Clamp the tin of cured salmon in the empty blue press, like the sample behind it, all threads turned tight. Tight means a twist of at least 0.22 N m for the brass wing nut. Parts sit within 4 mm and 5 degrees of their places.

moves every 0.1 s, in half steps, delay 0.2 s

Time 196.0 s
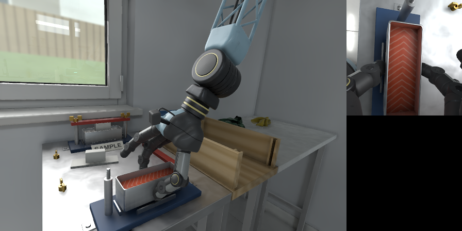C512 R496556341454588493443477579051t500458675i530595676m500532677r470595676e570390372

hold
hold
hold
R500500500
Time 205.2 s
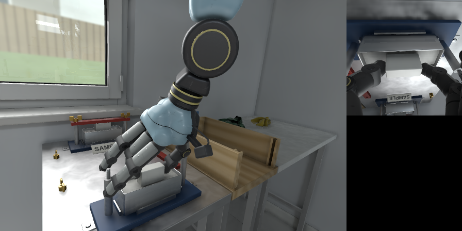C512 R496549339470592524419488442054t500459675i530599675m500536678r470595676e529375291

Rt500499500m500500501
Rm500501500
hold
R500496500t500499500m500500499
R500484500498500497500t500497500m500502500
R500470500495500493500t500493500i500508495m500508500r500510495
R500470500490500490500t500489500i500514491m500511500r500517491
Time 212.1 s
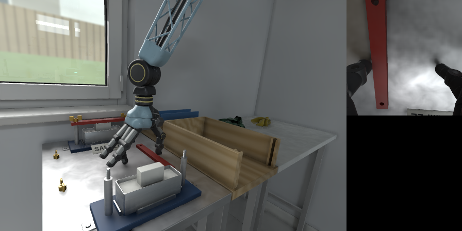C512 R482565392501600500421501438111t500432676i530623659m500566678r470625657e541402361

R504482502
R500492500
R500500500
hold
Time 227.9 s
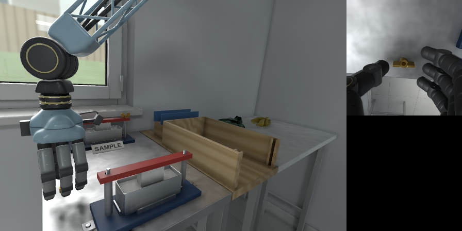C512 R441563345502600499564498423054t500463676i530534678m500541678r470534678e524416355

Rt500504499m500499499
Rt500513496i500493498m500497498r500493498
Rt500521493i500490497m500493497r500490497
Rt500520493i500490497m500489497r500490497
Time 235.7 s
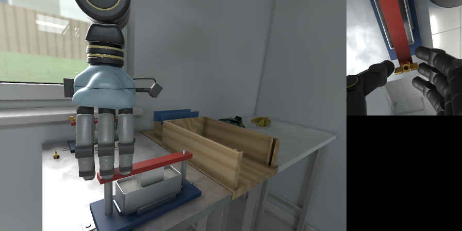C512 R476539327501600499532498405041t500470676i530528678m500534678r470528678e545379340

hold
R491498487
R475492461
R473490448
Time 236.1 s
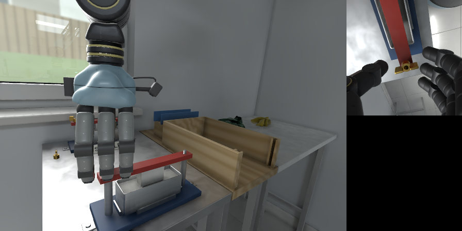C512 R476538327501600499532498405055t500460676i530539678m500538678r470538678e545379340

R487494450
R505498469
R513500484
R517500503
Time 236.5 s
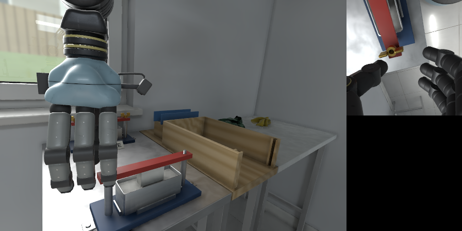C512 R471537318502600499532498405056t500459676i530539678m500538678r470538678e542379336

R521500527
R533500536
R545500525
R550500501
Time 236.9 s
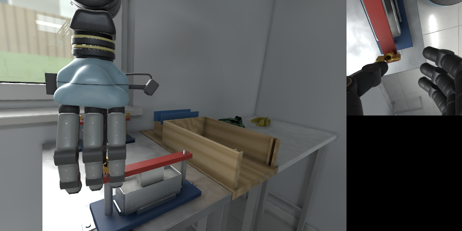C512 R475537319501600499532499405055t500460676i530539678m500538678r470538678e543377336

R544500479
R527500461
R505500452t500503499
R485500454
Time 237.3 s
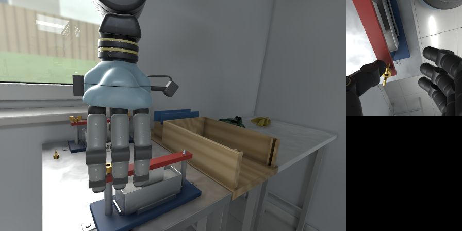C512 R484537319501600499532498405058t500457676i530539678m500538678r470538678e548374336

R466502466t500504499
R452500485t500503500
R450500506t500502500
R461500528
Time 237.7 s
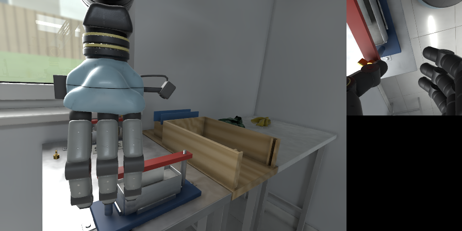C512 R481537311502600499531499405055t500460675i530539678m500538678r470538678e544374331

R477502543
R499502547t500497501
R520502542t500496501
R537500528t500496501
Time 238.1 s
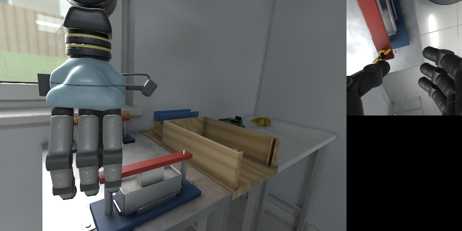C512 R474537316502600499532498405052t500463675i530539678m500538678r470538678e542377334

R549500510t500496501
R548500488500502500500t500497500
R537500466t500499500
R516500454
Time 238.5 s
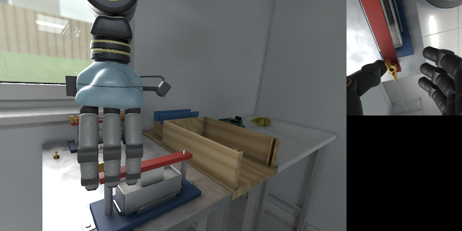C512 R481538321501600499532498405057t500458676i530539678m500538678r470538678e546376337

R492500451t500503500
R475500461
R457500477t500504499
R449502497t500503499
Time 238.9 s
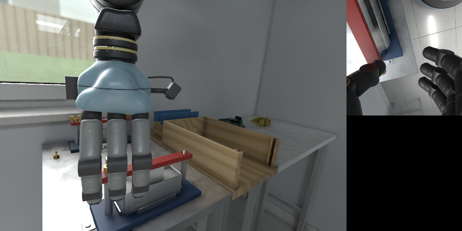C512 R484538313501600499531499405059t500456676i530539678m500538678r470538678e546373332

R452502519t500502500
R471502538
R490500549
R512500545t500497500
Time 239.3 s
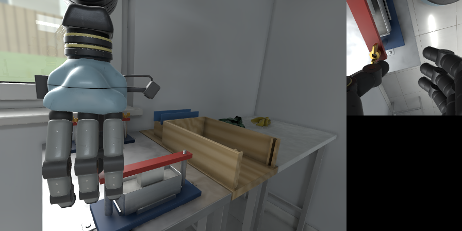C512 R475538313502600499531498405053t500462675i530539678m500538678r470538678e542377332

R533500536t500496500
R544500518t500495500
R549500497t500496501
R540500474
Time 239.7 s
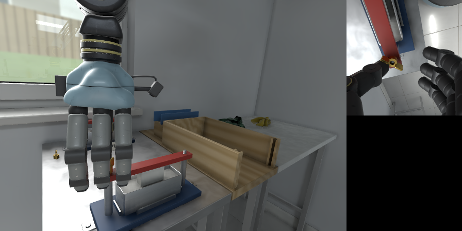C512 R478538321501600499531498405054t500461675i530539678m500538678r470538678e544377337

R526500457
R505500452t500502500
R483500456
R464500469t500504499
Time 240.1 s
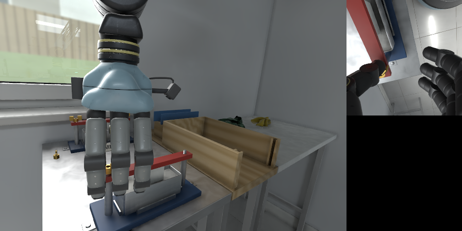C512 R484538316501600499531498405060t500455677i530539678m500538678r470538678e547374334

R449502487t500504499
R451502510t500503499
R463502531t500501500
R480500544
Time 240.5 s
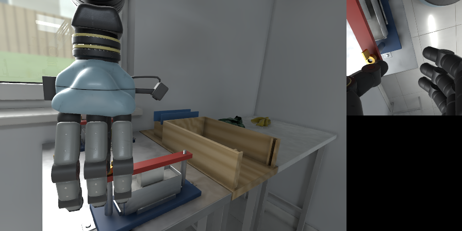C512 R478538311501600499531499405055t500460675i530539678m500538678r470539678e543375331

R502500548t500497501
R523500540
R541500527t500496501
R548500505t500496501
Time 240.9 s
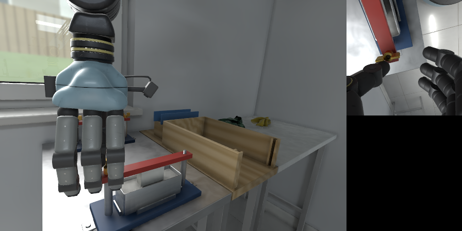C512 R475538319501600499531498405053t500462675i530539678m500538678r470538678e542378335

R546500485t500497500
R532500465
R515500452t500501500
R492500454t500503500
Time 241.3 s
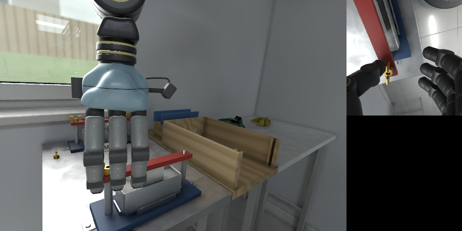C512 R483538319501600499531498405059t500456676i530539678m500538678r470538678e547375336

R472500461t500505499
R455502478t500505499
R447502498t500504499
R456502521t500502500
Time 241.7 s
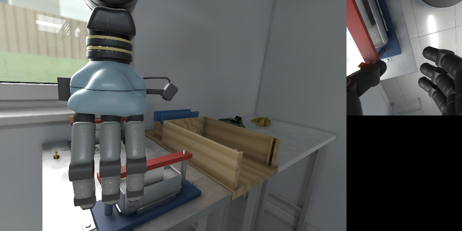C512 R481538311501600499530499405057t500458676i530539678m500538678r470539678e544374331

R469500536
R483500539t500498501
R499500533t500496501
R503500525500520500500
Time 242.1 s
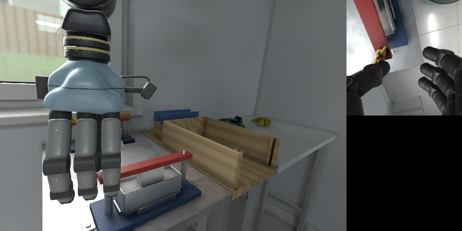C512 R473538315501600499531498405052t500463675i530539678m500538678r470539678e541378333

R499500516500556500500t500495501
R493500510501578502500
R496500508502580499500t500494501
R500500507500568500500
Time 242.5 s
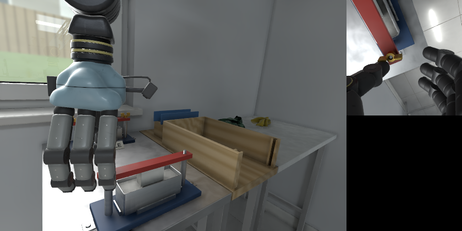C512 R473538319501600498508498400053t500462676i530539678m500538678r470539678e542378334

R502502506500552500500t500495500
R505502504500536500500t500495500
R508502501502524499500
hold
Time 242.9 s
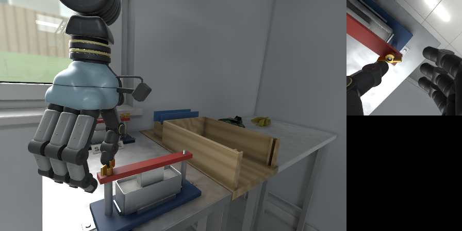C512 R471538321500600498467498406055t500460676i530539678m500538678r470539678e540376328

R512500499499508498500
R513500498t500494501
hold
hold
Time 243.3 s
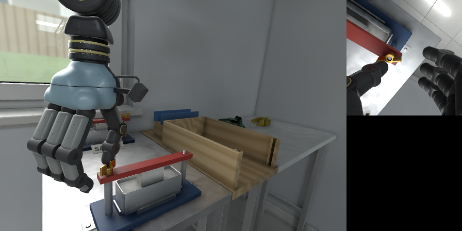C512 R470538321499600498461498408055t500460676i530539678m500538678r470539678e539376327

R512502499
R507500500t500490500i500503500m500504500r500504500
R503496500t500486500i500507500m500508500r500507500
R500482500t500482500i500508500m500509500r500509500
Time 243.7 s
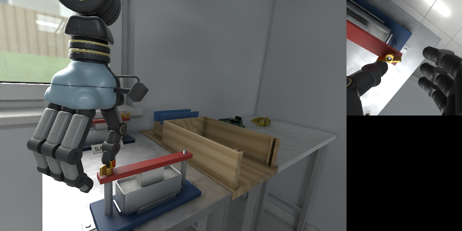C512 R470538321499600498461498408056t500459676i530539678m500538678r470539678e539376327

R500464503502502499500t500483499
R492446513502496499500t500488499
R476440525501488502500t500501500i500502500
R453452551501478502500t500507500
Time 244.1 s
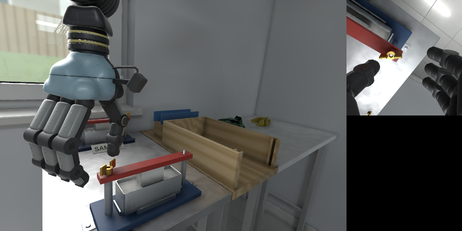C512 R470533322500600499460499408080t500443676i530546678m500547678r470547678e541375327

R435468571503468500500t500508500
R421486583503462500500t500506500
R418496585503460500500
R421506586504460502500
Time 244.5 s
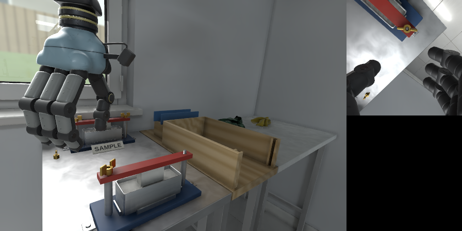C512 R460524333500600500477500403077t500448675i530548678m500547678r470548678e544374331

R421512586504460502500
R421520583506462501500
R420526584506462501500
R420530581505464504500
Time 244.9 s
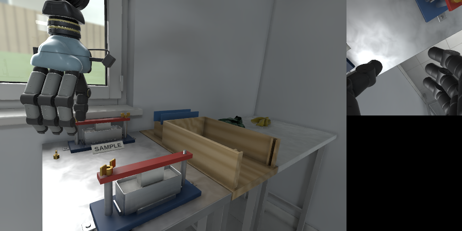C512 R446525348499600501502501400075t500450676i530548678m500547678r470548678e538387343

R425536581505464504500
R426544579506466501500
R428552575506468501500
R429562570504470502500
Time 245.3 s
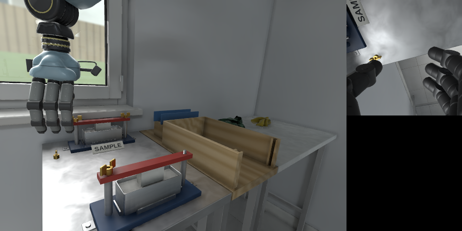C512 R428532367498600504531504405075t500450676i530548678m500547678r470548678e530403351

R438570564504474502500
R449582553504480502500
R459588539504488502500
R475574523
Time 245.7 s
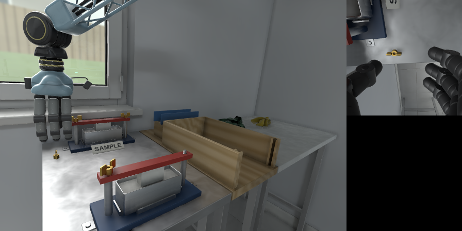C512 R415545381498600505549505413075t500450676i530548678m500547678r470548678e520425356

R488554511502498503500
R496528501
hold
hold
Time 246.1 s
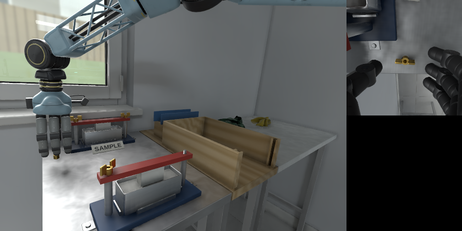C512 R411558386497600506553506415075t500450676i530548678m500547678r470548678e515442356

hold
hold
R499508498t500503500i500497500m500496500r500497500
R498516497t500507500i500493500m500493500r500493500
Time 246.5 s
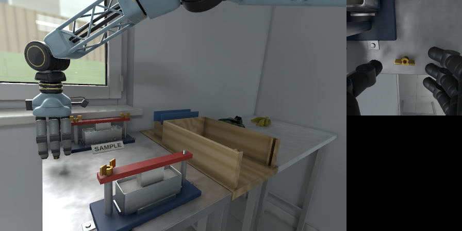C512 R411559386497600506553507415075t500450676i530548678m500547678r470548678e515442356

R498524497t500510500i500490500m500490500r500490500
R499526498t500512500i500489500m500489500r500489500
R502524499t500512500i500488500m500488500r500488500
R502518499t500512500i500488500m500489500r500488500
